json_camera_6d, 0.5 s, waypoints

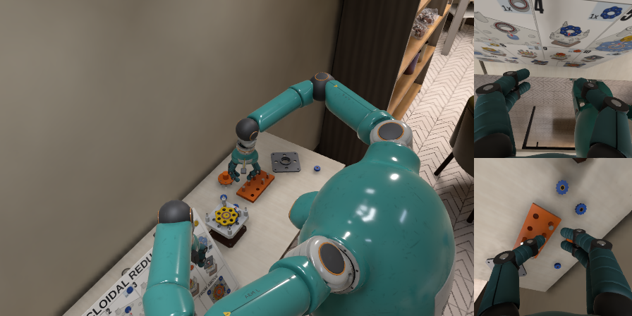R 22 65 1362, -4 65 75, -100 -5 -1, 24, tips 0 -21 146, 12 20 147, -12 20 147. L -119 294 951, 4 73 68, 58 -57 58, 73, tips 0 46 146, 12 -44 147, -12 -45 147. Base. Camera 1082, -2 -73 -69
{"right": {"position": [0.022, 0.065, 1.362], "rotation": [-0.029, 0.754, -0.656, -0.999, -0.048, -0.011], "gripper": 0.024, "thumb": [0.000, -0.021, 0.146], "index": [0.012, 0.020, 0.147], "middle": [-0.012, 0.020, 0.147]}, "left": {"position": [-0.119, 0.294, 0.951], "rotation": [-0.815, -0.372, 0.444, 0.578, -0.570, 0.584], "gripper": 0.073, "thumb": [0.000, 0.046, 0.146], "index": [0.012, -0.044, 0.147], "middle": [-0.012, -0.045, 0.147]}, "base": [0.000, 0.000, 0.000]}

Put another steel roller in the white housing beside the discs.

{"right": {"position": [0.025, 0.091, 1.403], "rotation": [-0.093, 0.758, -0.646, -0.995, -0.092, 0.036], "gripper": 0.024, "thumb": [0.000, -0.022, 0.146], "index": [0.012, 0.020, 0.147], "middle": [-0.012, 0.020, 0.147]}, "left": {"position": [-0.119, 0.294, 0.951], "rotation": [-0.816, -0.372, 0.443, 0.578, -0.571, 0.584], "gripper": 0.072, "thumb": [0.000, 0.046, 0.146], "index": [0.012, -0.045, 0.147], "middle": [-0.012, -0.044, 0.147]}, "base": [0.000, 0.000, 0.000]}
